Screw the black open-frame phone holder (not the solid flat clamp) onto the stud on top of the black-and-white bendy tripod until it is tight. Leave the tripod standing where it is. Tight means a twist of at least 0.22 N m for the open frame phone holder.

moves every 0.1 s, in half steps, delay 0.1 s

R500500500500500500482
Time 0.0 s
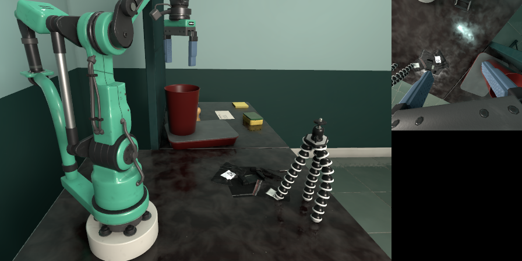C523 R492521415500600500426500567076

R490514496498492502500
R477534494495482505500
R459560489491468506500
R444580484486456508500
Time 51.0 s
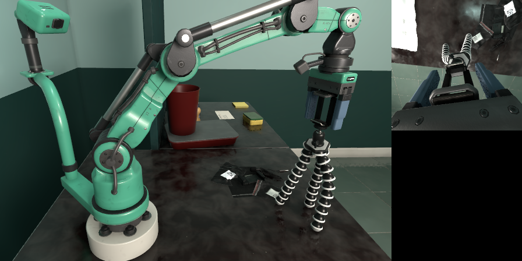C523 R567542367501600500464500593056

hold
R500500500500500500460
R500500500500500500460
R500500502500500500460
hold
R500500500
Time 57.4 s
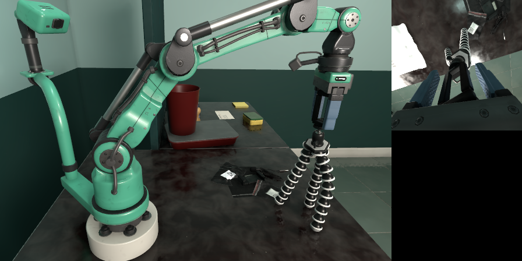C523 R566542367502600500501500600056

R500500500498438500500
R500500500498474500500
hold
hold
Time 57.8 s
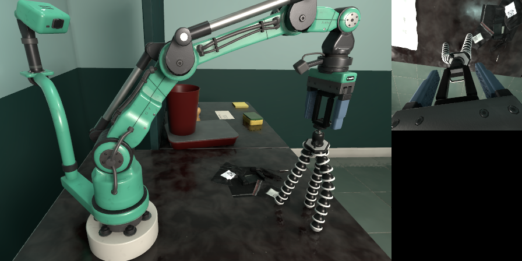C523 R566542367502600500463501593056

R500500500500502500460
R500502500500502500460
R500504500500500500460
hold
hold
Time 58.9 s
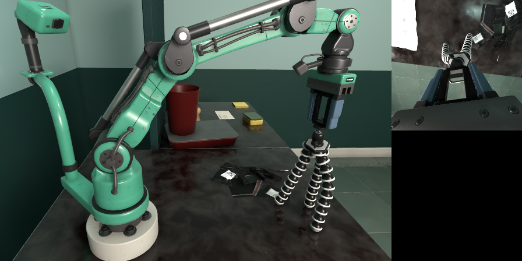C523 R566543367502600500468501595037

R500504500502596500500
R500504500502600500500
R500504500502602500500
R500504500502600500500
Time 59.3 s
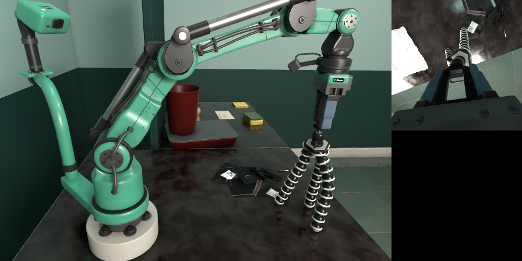C523 R566543367502600500534499594037

R500504500502600500500
R500504500502600500500
R500504502502602500500
R500504502502602500500
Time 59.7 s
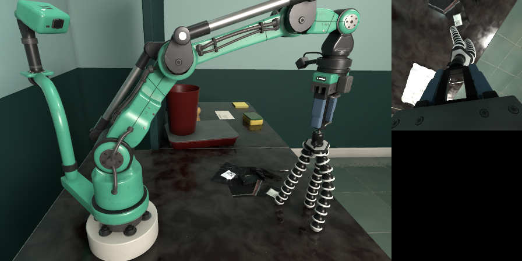C523 R566543367502600500583498556037

R500504500502598500500
R500504500502600500500
R502504500502600500500
R502504500502592500500
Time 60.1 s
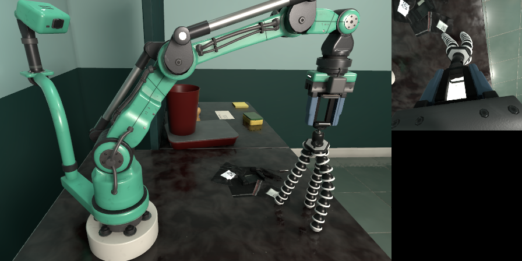C523 R566543367502600500598498478037

R500504500500562500500
R500504500500524500500
hold
hold
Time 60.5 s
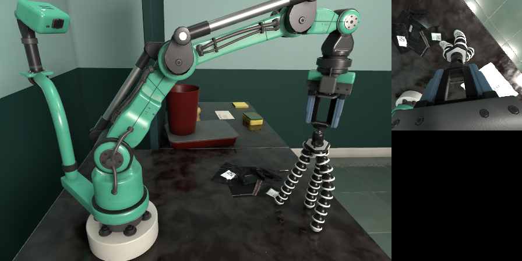C523 R566543367502600500584499445037

R500500500500500500519
R500498500
hold
R500498500500494500500
R500498500500458500500
R500498500498418500500
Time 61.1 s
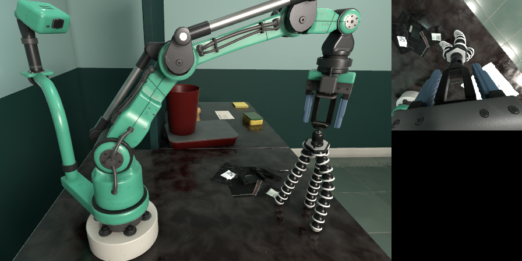C523 R566542367502600500586499449056

R500500500498398500500
R500500502498394500500
R500500500498392502500
R500500500498392502500
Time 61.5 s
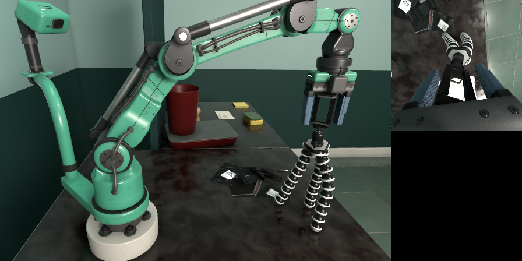C523 R566542367502600500599498511056

R500500500498392500500
R500500500498394500500
R500500500498392500500
R500500500498392502500
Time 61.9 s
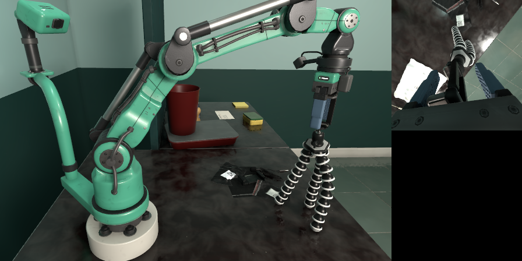C523 R566542367502600500555499584056

R500500500498392502500
R500500500498394500500
R500500500500392500500
R500500500498392500500
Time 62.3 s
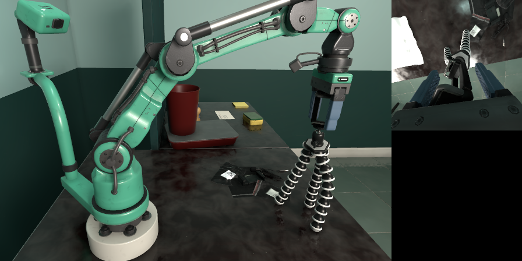C523 R566542367502600500489500599056

R500500500498394500500
R500500500498398500500
R500500500498434502500
hold
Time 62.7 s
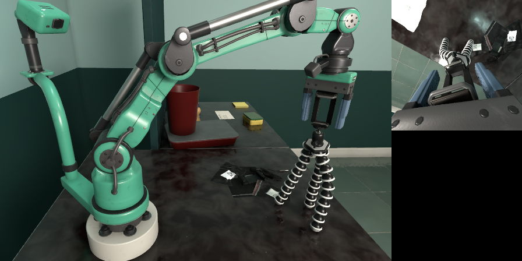C523 R566542367502600500423501564056

R500500500500496500500
hold
hold
R500500500500500500460
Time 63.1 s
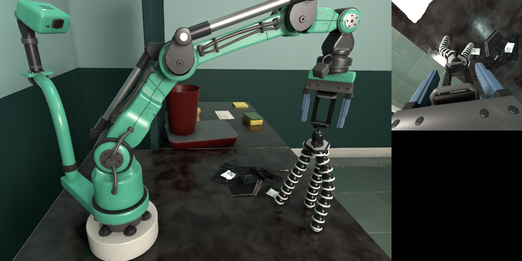C523 R566542367502600500417501555056

R500502500500500500460
R498502500500500500460
hold
hold
R500500500500500500462
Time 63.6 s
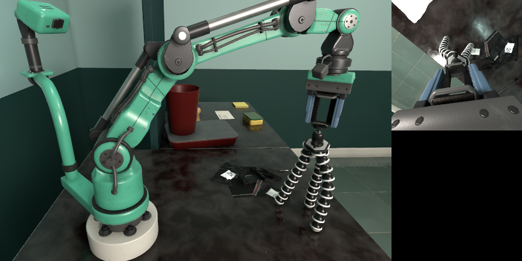C523 R566543367502600500417501555037

R500502500
R500504500
R500506500500502500500
R502506500500514500500
R502506500500528500500
R500506500502536500500
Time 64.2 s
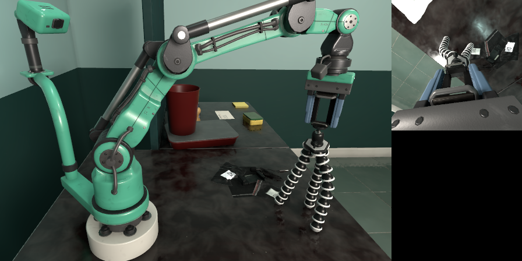C523 R566543367502600500419502558037

R500506500502538500500
R502504500500536500500
R502504500500536500500
R500506500500536500500
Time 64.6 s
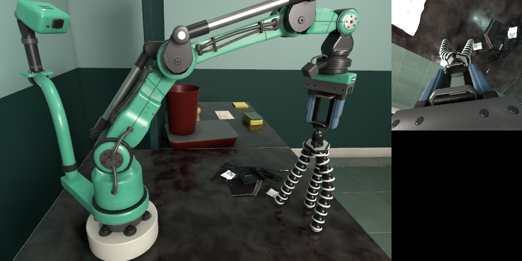C523 R566543367502600500438501579037

R500506500500536500500
R500506500500536500500
R502504500500536500500
R502504500500536500500
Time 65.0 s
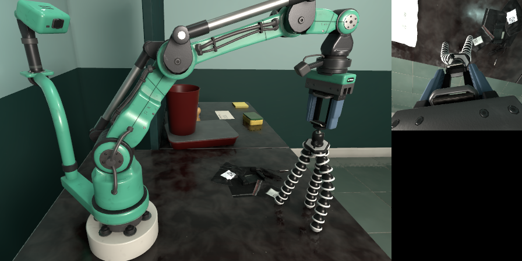C523 R566543367502600500461501592037

R500506500500536500500
R500506500500528500500
R500506498500518500500
R500500500500494500500
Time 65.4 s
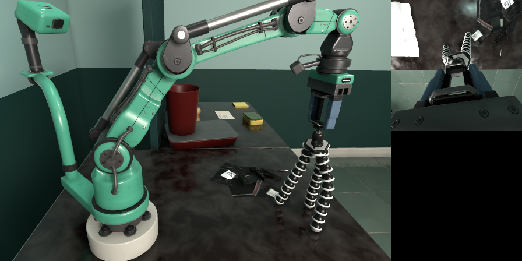C523 R566543367502600500481500598037

hold
hold
hold
hold
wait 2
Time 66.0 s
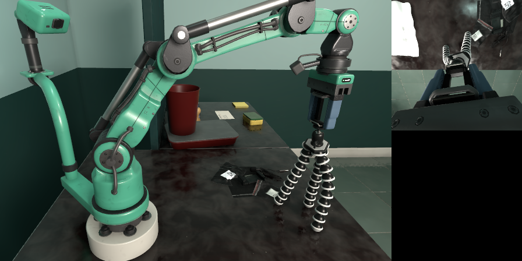C523 R566543367502600500477500597037

hold
hold
hold
R500504500
R502506500
R502508500
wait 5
R500510500
hold
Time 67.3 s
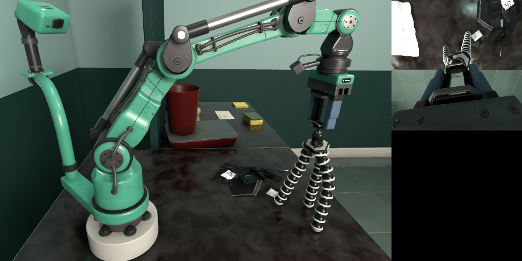C523 R566543367502600500477500597037

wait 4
R502512500
R500514500
hold
hold
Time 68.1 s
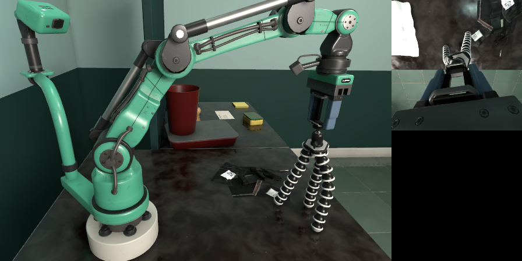C523 R566543367502600500477500597037

R502514500
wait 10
R500514502
hold
hold
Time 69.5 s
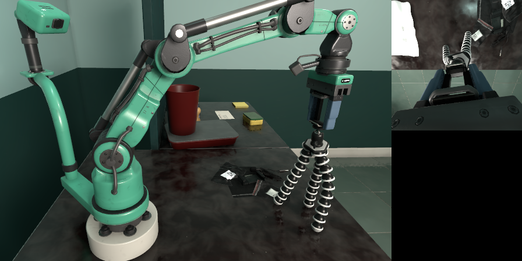C523 R566543367503600500477500597037

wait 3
R502514500500518502500
R502514500500534502500
R502514500500526502500
R502514500500512500500
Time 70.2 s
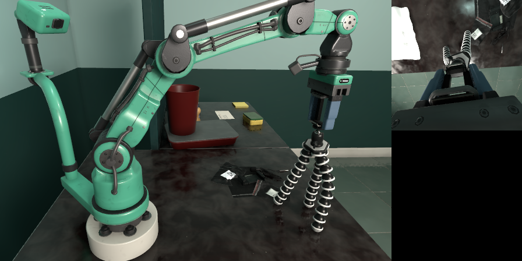C523 R566543367502600500488500599038

hold
hold
R500514500
hold
